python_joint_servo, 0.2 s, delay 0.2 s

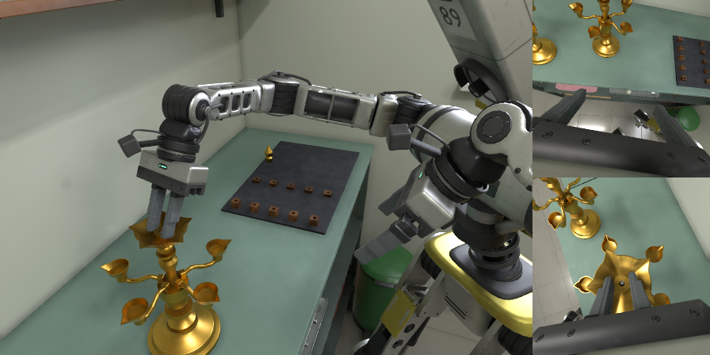R joints 101 32 -86 73 -88 75 4, 610 -138 282, 39 26 -88, 61 -79 3, 25. L joints 115 46 -76 137 -80 74 -132, 314 47 326, 37 -44 -82, -76 -65 0, 110. Torso joints 415. Base. Camera 593 381 665, -27 -81 -52, -94 34 -3
right.servo_j([1.766, 0.563, -1.493, 1.273, -1.529, 1.312, 0.064])
right.gripper.move(0.025)
left.servo_j([2.001, 0.796, -1.319, 2.391, -1.402, 1.290, -2.299])
left.gripper.move(0.110)
torso.move(0.415)
base.move(0.000, 0.000, 0.000)

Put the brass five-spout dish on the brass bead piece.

right.servo_j([1.745, 0.527, -1.498, 1.202, -1.502, 1.343, 0.031])
right.gripper.move(0.000)
